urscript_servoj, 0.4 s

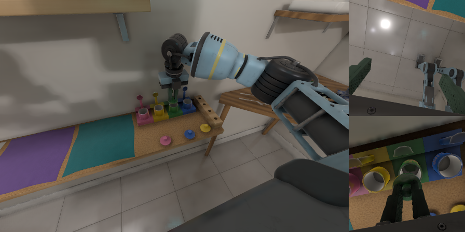R joints 125 28 -82 76 -96 94 -131, 638 -171 119, 11 1 -99, -2 -100 -1, 15. L joints 29 113 30 128 122 -93 46, 354 352 240, 0 0 -100, 0 -100 0, 110. Torso joints 290. Base. Head -20 46. Camera 225 -28 442, 65 -24 -72, -35 -94 0
servoj([2.1834, 0.4864, -1.4342, 1.3338, -1.6683, 1.6322, -2.2851]) # right
rq_move(221) # right
servoj([0.5039, 1.9648, 0.5190, 2.2318, 2.1304, -1.6303, 0.8023]) # left
rq_move(0) # left
set_torso([0.290])
set_base([0.000, 0.000, 0.0000])
set_head([-0.3525, 0.8003])

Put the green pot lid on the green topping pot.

servoj([2.1509, 0.4834, -1.4478, 1.2950, -1.6947, 1.5919, -2.3200]) # right
rq_move(254) # right
set_base([0.000, 0.000, 0.0002])
